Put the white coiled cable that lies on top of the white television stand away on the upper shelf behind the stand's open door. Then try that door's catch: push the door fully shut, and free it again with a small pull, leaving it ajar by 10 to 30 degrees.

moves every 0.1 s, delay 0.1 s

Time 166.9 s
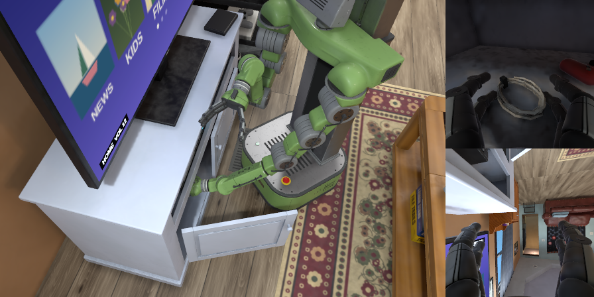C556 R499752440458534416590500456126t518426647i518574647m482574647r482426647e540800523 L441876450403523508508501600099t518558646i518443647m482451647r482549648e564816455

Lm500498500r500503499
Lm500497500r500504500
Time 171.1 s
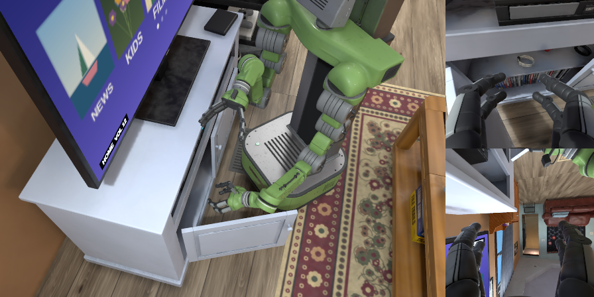C556 R499752440458534416590500456126t518426647i518574647m482574647r482426647e540800523 L494833414426558535545503589053t518539646i518470647m482469646r482530647e592817451

L508479448496512488500t500498500i500505499m500505499r500496499
L508485446497510491500t500494499i500514497m500514497r500486497
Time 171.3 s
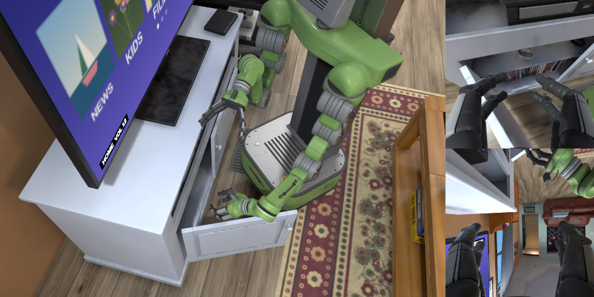C556 R499752440458534416590500456126t518426647i518574647m482574647r482426647e540800523 L496828404435565539553502585045t518532647i518471647m482471646r482529647e585812441

L509490446497507494500t500497500i500501500m500501500r500499500
L509496447t500492499i500506499m500506499r500494499
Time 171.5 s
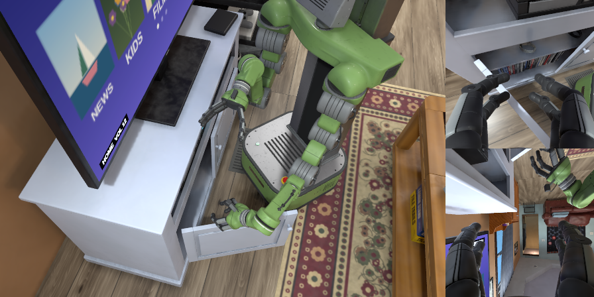C556 R499752440458534416590500456126t518426647i518574647m482574647r482426647e540800523 L498826392442569542558500581037t518531646i518478645m482478645r482522645e578806429

L509501451499501499500t500499501i500493502m500494502r500506502
L507510463i500495501r500505501
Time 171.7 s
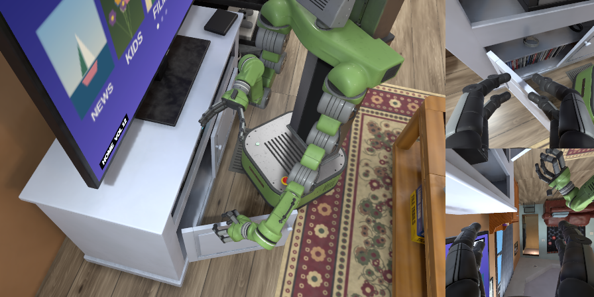C556 R499752440458534416590500456126t518426647i518574647m482574647r482426647e540800523 L500825380444571543560499580033t518527646i518478646m482477645r482522645e576800420

L504520477
L502530491
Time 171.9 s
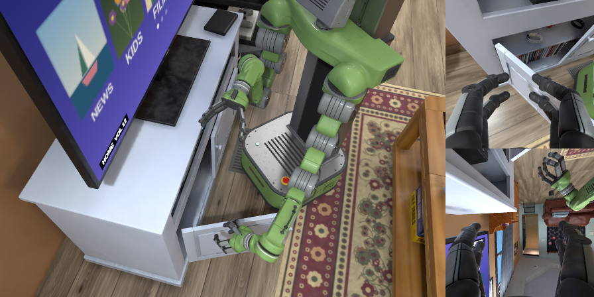C556 R499752440458534416590500456126t518426647i518574647m482574647r482426647e540800523 L502828373444571543560499580038t518528647i518474647m482474647r482526646e574797414

L500535501
L499532507m500499500
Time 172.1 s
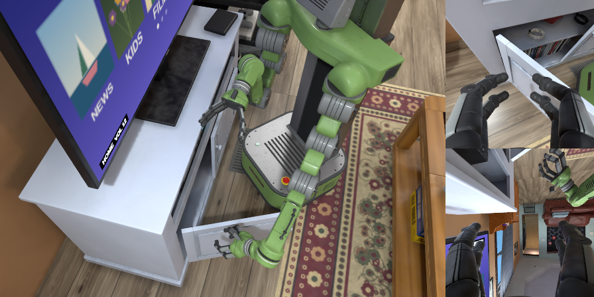C556 R499752440458534416590500456126t518426647i518574647m482574647r482426647e540800523 L502835371444571543560499580040t518528647i518473647m482473647r482528646e574797412

L499524511
L499515512
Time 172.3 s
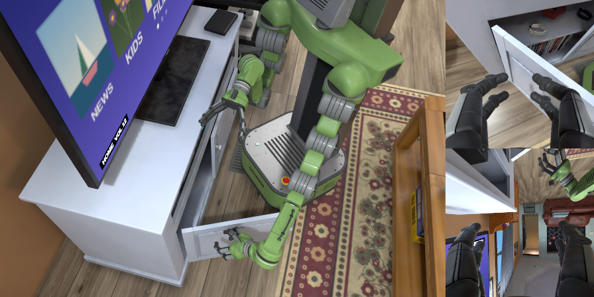C556 R499752440458534416590500456126t518426647i518574647m482574647r482426647e540800523 L502842372444571543560499580040t518528647i518472647m482472647r482528646e575799414

L499509512e500509507
L500506514500499500500e501509508
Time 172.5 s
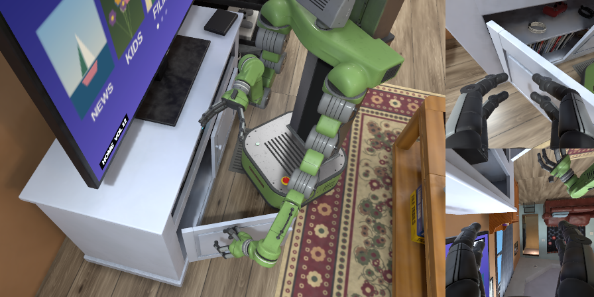C556 R499752440458534416590500456126t518426647i518574647m482574647r482426647e540800523 L501844375444571542560500580040t518528647i518472647m482472647r482528646e575802416

L499504517e501508510
L499503521501498499500e502508512
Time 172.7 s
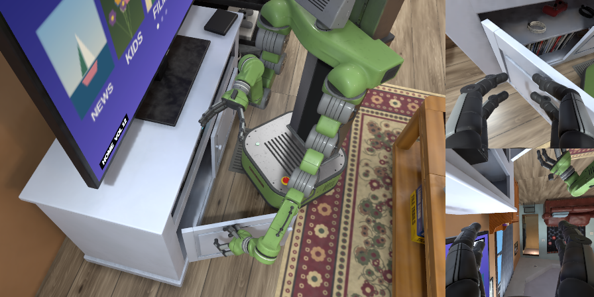C556 R499752440458534416590500456126t518426647i518574647m482574647r482426647e540801522 L501846378443571542559499581038t518527647i518472647m482472647r482528646e576804418

L498503525e502509515
L498501527502498499500t500502500e503509516
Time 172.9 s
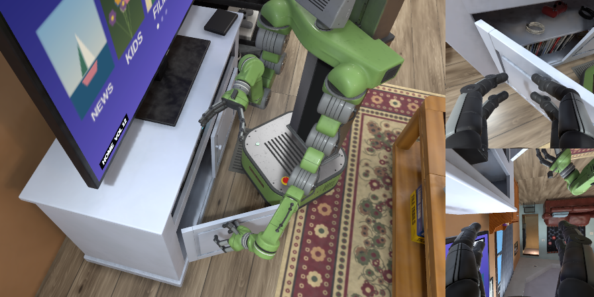C556 R499752440458534416590500456126t518426647i518574647m482574647r482426647e540800523 L501846382444571542558498581038t518527647i518472647m482472647r482528646e577806421

L498500526502497499500
L498501526502496498500
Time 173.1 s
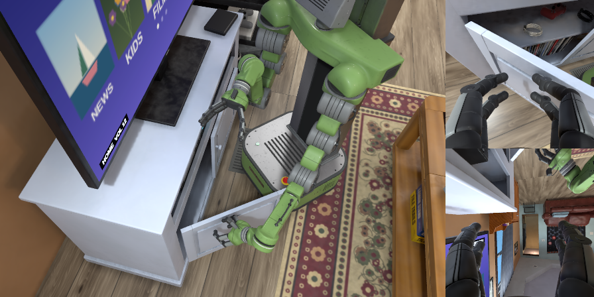C556 R499752440458534416590500456126t518426647i518574647m482574647r482426647e540800523 L500846388443571542557497582039t518528647i518472647m482472647r482528646e578808426

L497500526502496498500
L497500527503496498500
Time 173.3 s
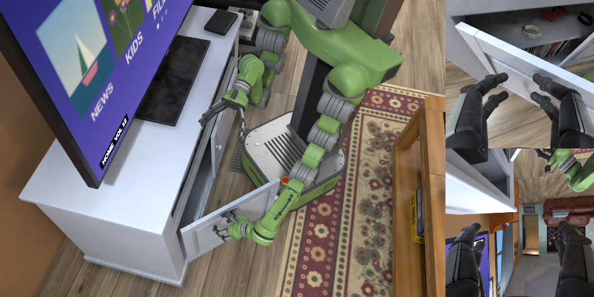C556 R499752440458534416590500456126t518426647i518574647m482574647r482426647e540800523 L500846393443572540554495584040t518528647i518472647m482472647r482528646e580811430

L497500527503496498500
L496500527503496498500
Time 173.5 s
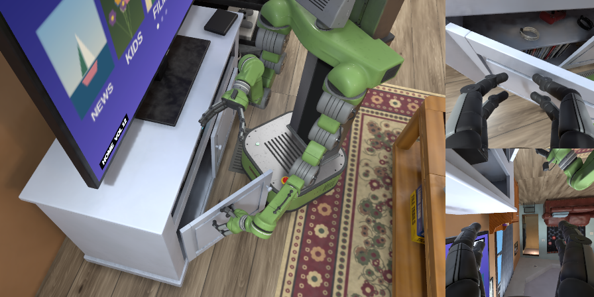C556 R499752440458534416590500456126t518426647i518574647m482574647r482426647e540800523 L499846399443572540551492586040t518528647i518472647m482472647r482528646e581812434

L496500527502496498500
L496500527502496498500
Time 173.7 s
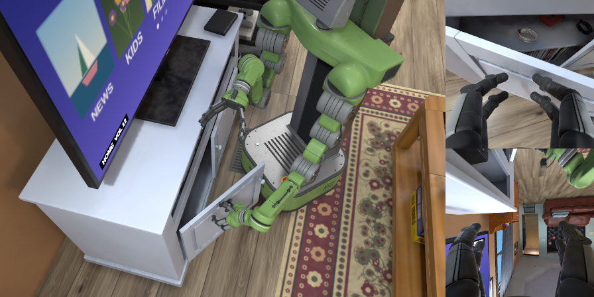C556 R499752440458534416590500456126t518426647i518574647m482574647r482426647e540800523 L498846404443572540548490587040t518528647i518472647m482472647r482528646e582813438

L496501528503496498500
L495500528503496498500
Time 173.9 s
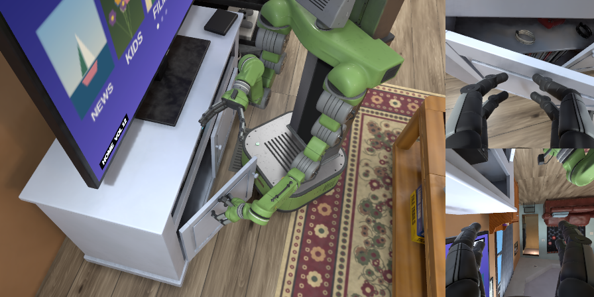C556 R499752440458534416590500456126t518426647i518574647m482574647r482426647e540800523 L497846409443572539546488588040t518528647i518472647m482472647r482528646e584814442

L495501529503496498500
L494501529503496498500
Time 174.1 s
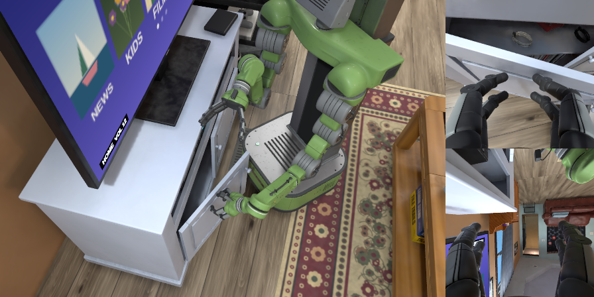C556 R499752440458534416590500456126t518426647i518574647m482574647r482426647e540800523 L496846416443573539542485590040t518528647i518472647m482472647r482528646e586815445

L494500528502496498500
L493500528502496498500
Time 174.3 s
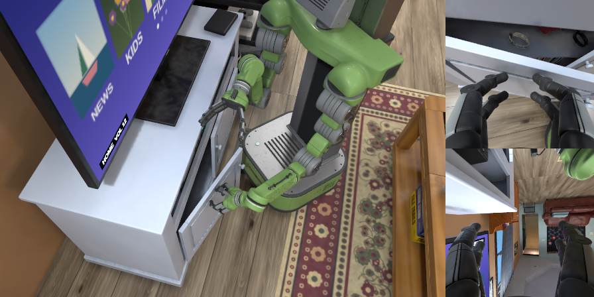C556 R499752440458534416590500456126t518426647i518574647m482574647r482426647e540800523 L494846422443573538539483591040t518528647i518472647m482472647r482528646e587816448

L493501528502496498500
L493500528502496498500
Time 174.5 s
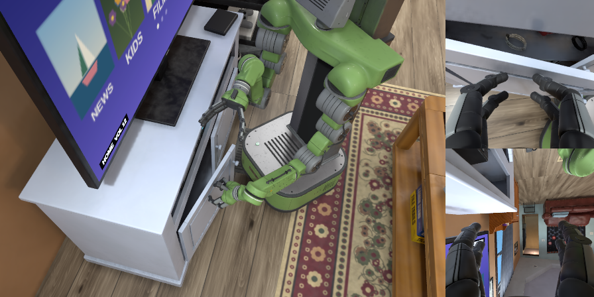C556 R499752440458534416590500456126t518426647i518574647m482574647r482426647e540800523 L493846428443573537535481591040t518528647i518472647m482472647r482528646e589816451

L493500527502496499500
L492500526502497499500
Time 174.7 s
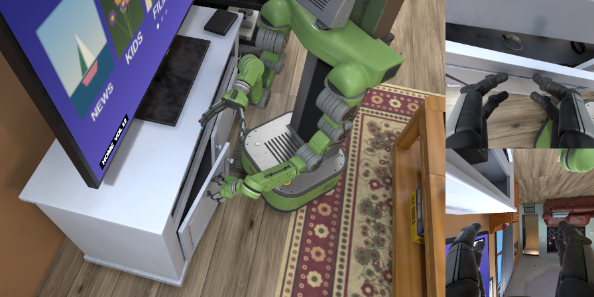C556 R499752440458534416590500456126t518426647i518574647m482574647r482426647e540800523 L491846434443574537532479592040t518528647i518472647m482472647r482528646e590816453

L492500526502497498500
L492500524502497498500
